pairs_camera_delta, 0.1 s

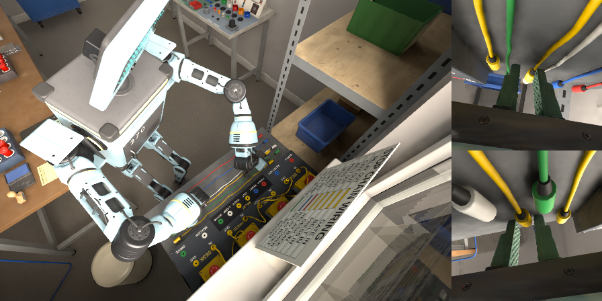R -232 351 918, -58 75 31, 65 66 -39, 20. L 203 31 1090, 59 -12 80, -65 -66 38, 18. Base. Camera 983, -1 -50 -87

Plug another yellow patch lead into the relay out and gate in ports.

R: position x=-1 y=+2 z=+2 | L: position x=+2 y=+2 z=+5 rotation rx=+0.0 ry=+0.0 rz=+0.0 | base forward=+0 left=+0 turn_left=+0.0
